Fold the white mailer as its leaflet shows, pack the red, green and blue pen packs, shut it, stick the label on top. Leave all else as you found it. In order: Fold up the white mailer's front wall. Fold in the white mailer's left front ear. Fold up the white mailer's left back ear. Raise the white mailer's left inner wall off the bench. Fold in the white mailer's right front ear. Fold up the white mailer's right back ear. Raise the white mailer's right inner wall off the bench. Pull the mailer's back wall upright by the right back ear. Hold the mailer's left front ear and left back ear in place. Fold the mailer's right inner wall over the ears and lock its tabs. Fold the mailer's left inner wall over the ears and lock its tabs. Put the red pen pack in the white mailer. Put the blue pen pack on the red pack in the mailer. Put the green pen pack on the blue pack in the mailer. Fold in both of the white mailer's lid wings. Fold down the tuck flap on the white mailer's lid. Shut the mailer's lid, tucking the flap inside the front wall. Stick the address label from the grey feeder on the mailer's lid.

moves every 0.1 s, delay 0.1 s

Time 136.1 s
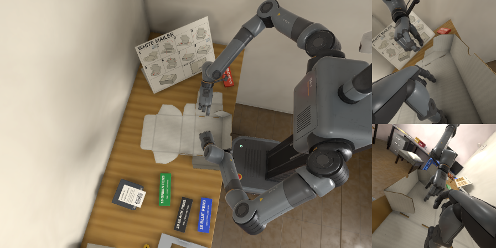C571 R522811380497599486479485403027t517516607i527576608m506544575r487540567e587716448 L526825335499600501523501403056t516504624i528406626m506456573r487459566e551724244

R453523527503503499500
R462525521502503499500
R480530511
R494529504
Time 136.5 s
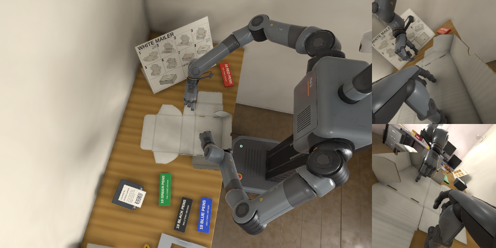C571 R505820390498599489475488404027t517516607i527576608m506544575r487540567e579726436 L526825335499600501523501403056t516504624i528406626m506456573r487459566e551724244

R498519502e496507489
R498510501
R498507501
R498506500501500500500
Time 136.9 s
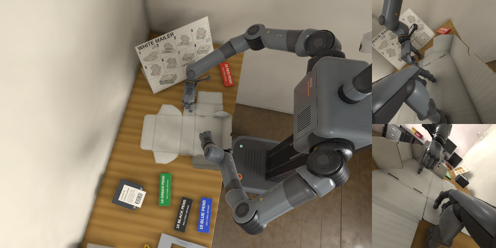C571 R504828391497599489475489404027t517516607i527576608m506544575r487540567e577730430 L526825335499600501523501403056t516504624i528406626m506456573r487459566e551724244

R498504500
hold
hold
R498502497
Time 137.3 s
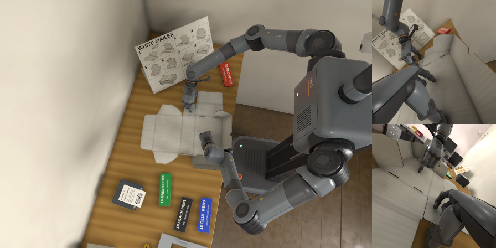C571 R503829392497599490474490404027t517516607i527576608m506544575r487540567e576731430 L526825335499600501523501403056t516504624i528406626m506456573r487459566e551724244

R497501493t500499501
R497501491
R497501493
R498502496
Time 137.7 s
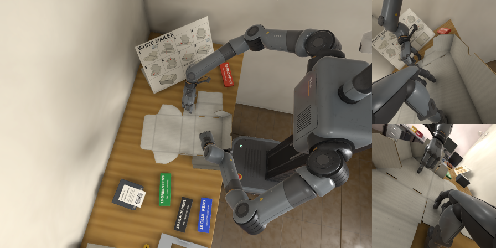C571 R503829389497599490475490404028t517516608i527576608m506544575r487540567e576731429 L526825335499600501523501403056t516504624i528406626m506456573r487459566e551724244

hold
hold
hold
R497502498t501501500
R497503496
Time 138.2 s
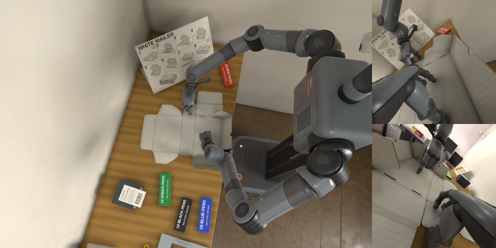C571 R503829388497599490475490404028t517515608i527576608m506544575r487540567e576731429 L526825335499600501523501403056t516504624i528406626m506456573r487459566e551724244

R497503496
Rt500501499
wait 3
R498502496t500502500
R498500496
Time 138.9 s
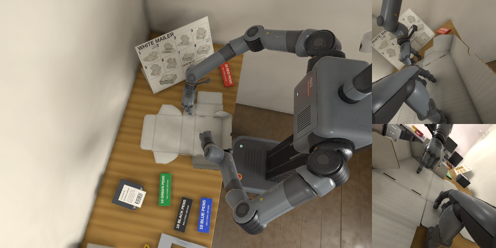C571 R503829388497600491474490404029t518515608i527576608m506544575r487540567e576731429 L526825335499600501523502403056t516504624i528406626m506456573r487459566e551724244

R497496495
R497492495t500503499
R497489494
R497487492
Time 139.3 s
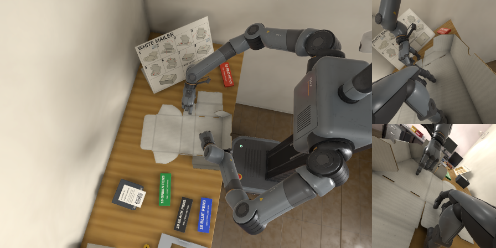C571 R503826388497600491474490404029t517515609i527576608m506544575r487540567e576730430 L526825335499600501523502403056t516504624i528406626m506456573r487459566e551724243

R497485490t500504498
R496484487
R496484483e496488505
R496485480t500504498e495488503
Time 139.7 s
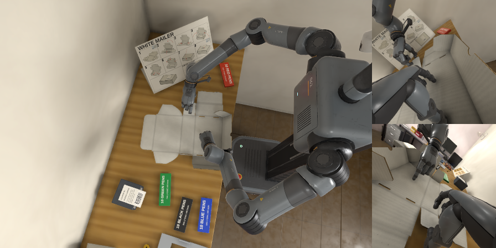C571 R503819385497600491474490404029t517515608i527576608m506544575r487540567e577726434 L526825335499600501523502403056t516504624i528407626m506456573r487459566e551724243

R496487478t500504498e495491501
R495491476t500504498e495495498
R495496480e495498497
R493506503e500504497
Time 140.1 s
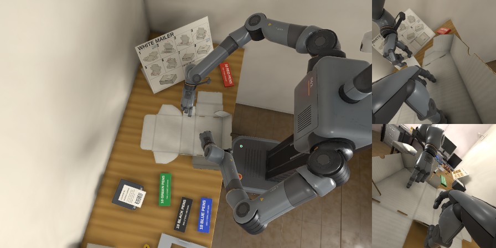C571 R502812378497600491474490404025t519519606i527576608m506544575r487540567e575720435 L526825335499600501523501403056t516504624i528406626m506456573r487459566e551724244

R491515529498499500500t498499500e504512496
R494522541493495501500t498498501
R499524538489492502500t499497501
R502526523492494501500t500497501
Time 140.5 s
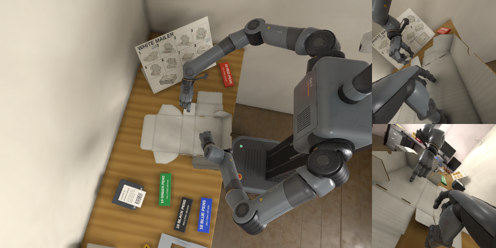C571 R500818389497599484480484403025t517519606i527576608m506544575r487540567e575725433 L526825335499600501523501403056t516503624i528406625m506456573r487459566e551724244

R501524505 L503519494
R498515486500499500500
R495503474
R495490476e500493508
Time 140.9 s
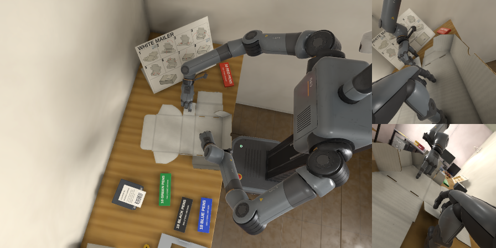C571 R501825388497598479484478404027t517516607i527576608m506544575r487540567e574733424 L526825335499600501523501403056t516504624i528406626m506456573r487459566e551724244

R496480484e502486517
R497478485
R497482480
R495487475 L503519493
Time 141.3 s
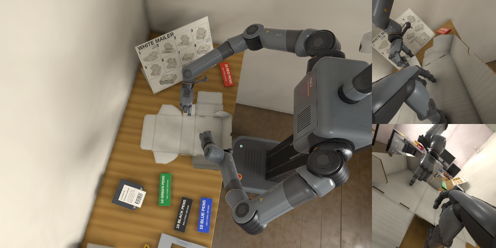C571 R500817380496598479484479404027t517516607i527576608m506544575r487540567e574729429 L526825335499600501523502403056t516504624i528406626m506456573r487459566e551724244

R495493472
R496500471
R496505472t500500501e492502488
R496510475e492504485
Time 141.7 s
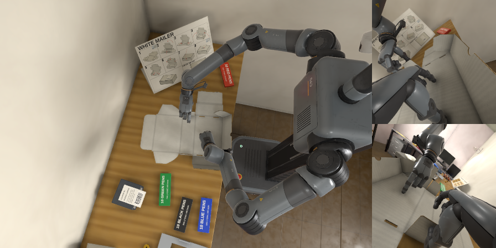C571 R499815368496598479484479404028t517516607i527576608m506544575r487540567e573728428 L526825335499600501523501403056t516504624i528406626m506456573r487459566e551724244

R496515479e494507483
R497518484
R497518488
R497517491
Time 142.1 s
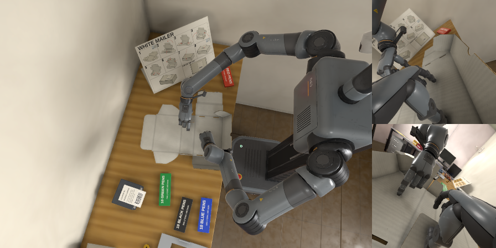C571 R498820360497598479484479404028t517516608i527576608m506544575r487540567e570730421 L526825335499600501523501403056t516503624i528406625m506456573r487459566e551724244

R498513495t500500499
R499497504
R499480514
R499471522
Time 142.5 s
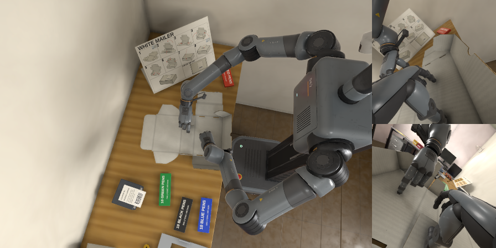C571 R498821359496598479484479404027t517516607i527576608m506544575r487540567e569732418 L526825335499600501523501403056t516503624i528406625m506456573r487459566e550724244

R500469526e506478531
R500469532
R502474536
R514492539501500499500
